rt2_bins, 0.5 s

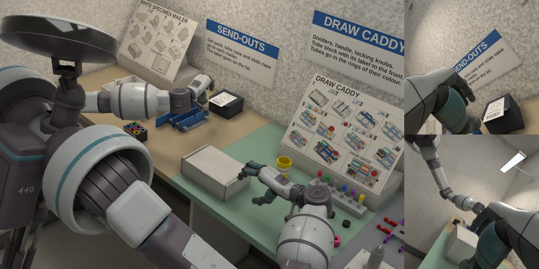R 619 -203 960, 2 67 -74, 2 74 67, 70, tips 22 13 153, 30 103 154, 6 103 154. L 914 281 1001, 64 26 -72, -67 -26 -69, 37, tips 22 -29 153, 30 -87 155, 6 -87 155. Base. Camera -387 -864 1963, 62 55 -56, 70 -71 7

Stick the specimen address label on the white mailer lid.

0 128 128 128 128 128 128 105 128 128 128 128 128 128 128 128 128 157 127 91 144 87 130 175 128 128 128 128 128 128 128 128 128 128 128 128
